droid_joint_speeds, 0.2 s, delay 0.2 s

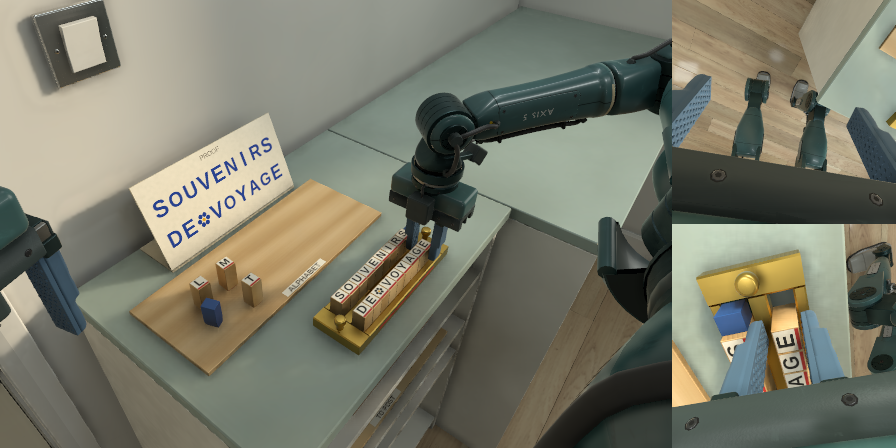R joints 97 95 -110 126 -98 81 -43, 301 -398 41, -1 0 -100, -97 25 1, 28. L joints 118 25 -97 85 115 -97 60, 471 94 283, 0 0 -100, 0 -100 0, 110. Torso joints 356. Base. Camera 226 162 558, 27 -70 -66, -92 -39 3

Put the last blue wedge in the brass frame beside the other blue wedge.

[0.08, -0.18, 0.16, -0.03, 0.18, 0.17, 0.61, 0.74, -0.01, -0.01, 0.00, -0.01, 0.00, 0.00, -0.01, 0.00, 0.000, 0.000, 0.000, 0.00]
